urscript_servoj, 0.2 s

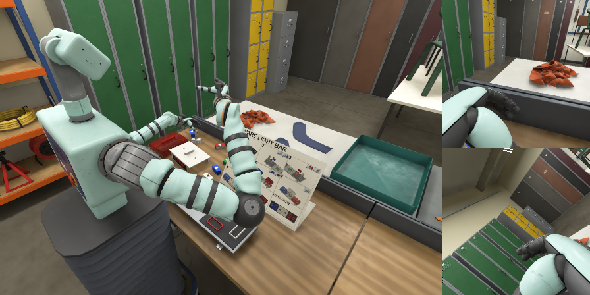R joints 37 62 -9 130 -110 34 -83, 413 -110 517, -5 99 12, 100 6 -4, 81, tips 13 -10 103, 18 89 104, 3 90 105. L joints 29 14 6 72 40 -49 58, 642 251 92, 43 -62 -65, -82 -57 0, 59, tips 13 -3 105, 18 -75 106, 3 -76 105. Torso joints 355. Base. Camera -142 -709 806, 59 57 -57, 69 -72 -1
servoj([0.6393, 1.0783, -0.1655, 2.2685, -1.9146, 0.5873, -1.4543]) # right
rq_move(0) # right
set_thumb([0.013, -0.010, 0.103]) # right
set_index([0.018, 0.089, 0.104]) # right
set_middle([0.003, 0.090, 0.105]) # right
servoj([0.5078, 0.2412, 0.1074, 1.2524, 0.6948, -0.8617, 1.0060]) # left
rq_move(67) # left
set_thumb([0.013, -0.003, 0.105]) # left
set_index([0.018, -0.075, 0.106]) # left
set_middle([0.003, -0.076, 0.105]) # left
set_torso([0.355])
set_base([0.000, 0.000, 0.0000])

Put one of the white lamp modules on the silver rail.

servoj([0.6386, 1.0787, -0.1644, 2.2700, -1.9156, 0.5876, -1.4528]) # right
servoj([0.4425, 0.2323, 0.1190, 1.3823, 0.6467, -0.9767, 1.0805]) # left
rq_move(66) # left
set_base([0.000, 0.000, 0.0001])
